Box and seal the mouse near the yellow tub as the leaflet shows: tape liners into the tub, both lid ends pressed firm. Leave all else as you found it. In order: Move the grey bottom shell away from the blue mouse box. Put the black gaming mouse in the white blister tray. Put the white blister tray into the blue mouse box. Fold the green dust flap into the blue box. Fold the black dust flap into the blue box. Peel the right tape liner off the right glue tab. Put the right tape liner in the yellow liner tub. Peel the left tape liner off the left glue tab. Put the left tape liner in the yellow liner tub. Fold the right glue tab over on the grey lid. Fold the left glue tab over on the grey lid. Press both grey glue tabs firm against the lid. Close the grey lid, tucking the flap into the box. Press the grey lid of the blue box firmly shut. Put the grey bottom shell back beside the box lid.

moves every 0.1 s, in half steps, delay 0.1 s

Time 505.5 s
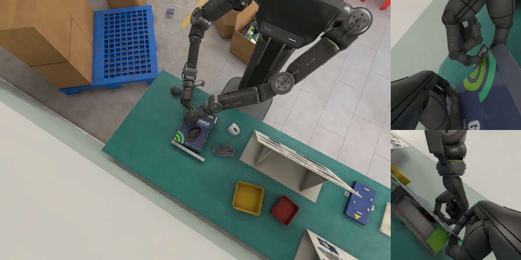C572 R490736360489570429490428431000t516531590i516544591m505537553r491536547l482535543e511694474 L492737341482592466598517494000t513465588i517457589m506462552r492464547l481465542e591674360

R508506494503508501500 L524484495498500496500
R514504491503508501500t501516489i503484490 L541486494498500492500t503494497
R517504490503508501500 L554488492500498487500
R517504490500506500500 L556494491500498487500
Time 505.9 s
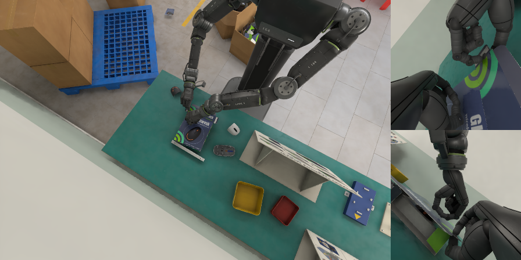C572 R491736360486570430487429431000t516530590i516543590m505537553r491536547l482535543e516697474 L494735340484593466599515494000t513466589i517459590m506462552r492464547l481465542e596676355

R514506493500504500500 L537498493
R507506497
hold
Lt502496498i500504498m500499499r500499499
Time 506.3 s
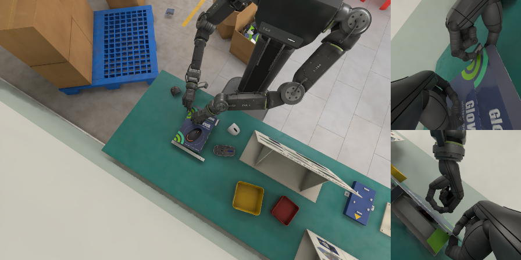C572 R492736359484570430485428432000t516531590i516543590m505537553r491536547l482535543e520700474 L501734339490593466599509495000t513466589i517459590m506462552r492464547l481465542e601676350

R502498499500500500500i503485491 Lt502499500i499501500m500500501
Lt502500500i500501500m500501502r500501501l501501502
Lm500501503r500501503
R503504501 L503498501m500501503r500501503l501501503
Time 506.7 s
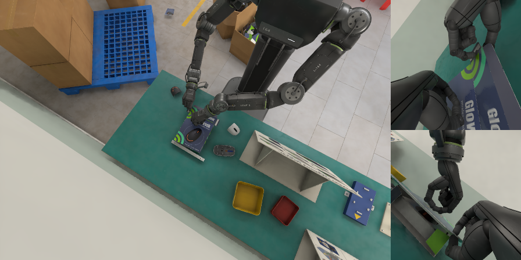C572 R492735358484569430485428432000t516531590i516543590m505537553r491536547l482535543e520700474 L501734339490593466599509495000t513468590i516459591m506462553r492464547l481465543e601676350

Lm500500503
Lr500501501
hold
R505506497 L513498498499500498500r500500501
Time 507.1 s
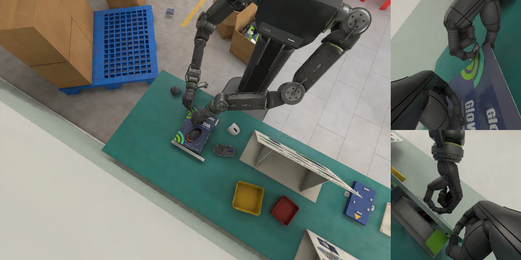C572 R492735358484569430485428432000t516531590i516543590m505537553r491536547l482535543e520700474 L501734339490593466599509495000t513468590i516459591m506463556r492465550l482466546e601676350

R514508491503506501500 L543498493499500489500
R520510486503508501500 L568496490500498482500
R521510488503508501500 L560496491
L537498493
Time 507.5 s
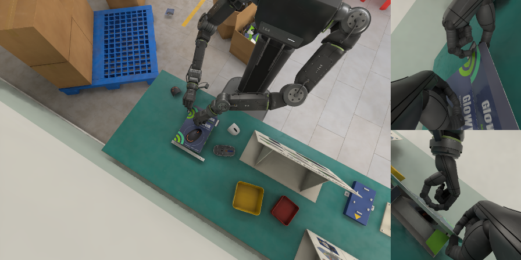C572 R493735358483569430484428433000t516531590i516543590m505537553r491536547l482535543e523702473 L506734338494594465600504495000t513468590i516459591m506463557r492465551l482466546e605676347

hold
hold
hold
hold
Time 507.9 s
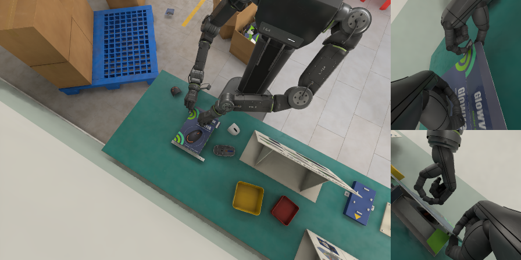C572 R495736357481569431483428433000t516531590i516543590m505537553r491536547l482535543e526704472 L511734337498594466600501496000t513468590i516459591m506463557r492465551l482466546e608676344

Lt501498499i500502499
L500500500
L497500499
hold
Rt502517489i503486492 L499500498
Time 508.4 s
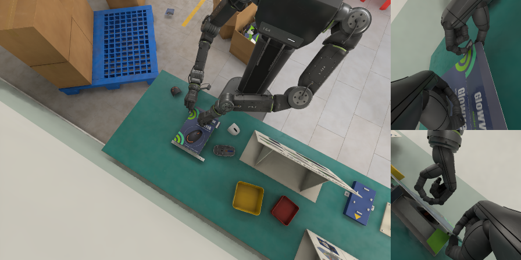C572 R495736357481569431483428433000t516531590i516543590m505537553r491536547l482535543e526704472 L511734337498594466600501496000t514468590i516459591m506463557r492465551l482466546e608676345

Li500501499
hold
hold
L503512501
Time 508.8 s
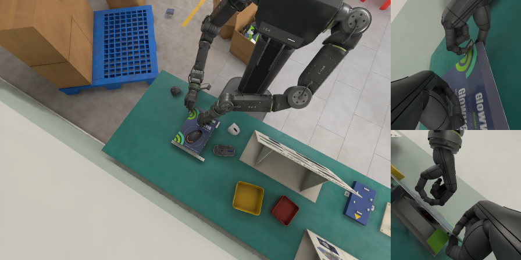C572 R495736357481569431483428433000t516531590i516543590m505537553r491536547l482535543e526704472 L510734337498594466600501496000t514468590i516459591m506463557r492465551l482466546e607676345

L504524503
L504536505499502498500
L504536505
L504532505t501497499i500502499m500500501
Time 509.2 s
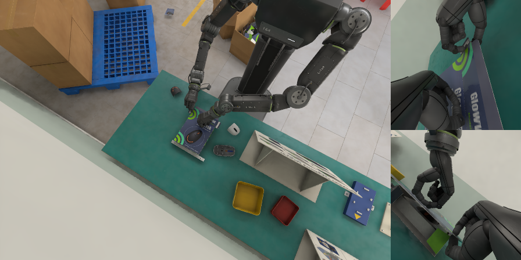C572 R495736357481569431483428433000t516531590i516543590m505537553r491536547l482535543e526704472 L510736337498594466600501496000t514468590i516459590m506463557r492465551l482466546e607677346

Lt502493498i501505498m499500500
L504530503t502492497i501507498m500500498r499500498l500500499
Ll500500498
Lm500500498
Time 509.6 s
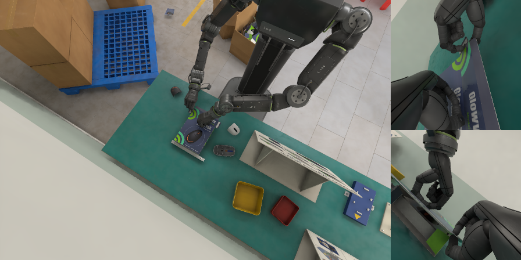C572 R495736357481569431483428433000t516531590i516543590m505537553r491536547l482535543e526704472 L510737337497594466600501495000t514468588i517459589m505463556r491465550l482466545e607677346

Lm500500498r500499498l500499498
R498506496
R496506500t503516489i503487493 Lm500499498
R494506501 L504530505
Rt502515489
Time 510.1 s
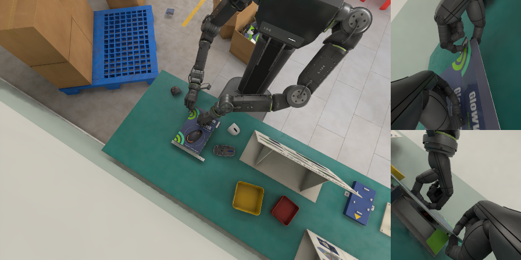C572 R495735357481569431483428433000t516531590i516543590m505537553r491536547l482535543e525703472 L510737337497594466600502495000t514468588i517459589m505462553r491464547l482465543e606678346

Ri503488493
R497502499500500500500 L497502499500500500500
hold
hold
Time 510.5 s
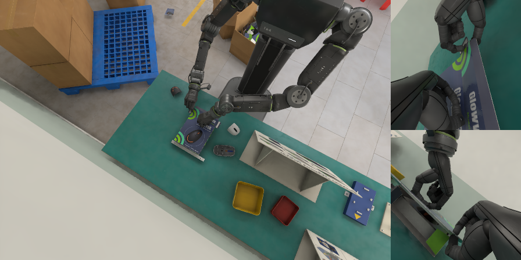C572 R495735357481569430483428433000t516531590i516543590m505537553r491536547l482535543e525703472 L510737337497594466600502495000t514468589i517459589m505462553r491464547l482465543e607678346

Li501506497
hold
Lt501493497i501504497r500499499
Lt501499500i500499500m500500499l500499499
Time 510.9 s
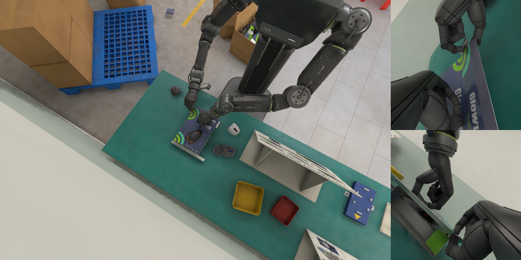C572 R495735357481569430483428433000t516531590i516543590m505537553r491536547l482535543e525704472 L510736338496594466600502495000t514468589i517460590m505462553r491464547l482465543e607678346

R489506505 Lm500501501r500500501l500500501
R477508511502500499500 Lm500501503r500501502l501501502
R473508513 Li500501501m500501504r500501503l501501503
Lt501495499i501504499r500501502
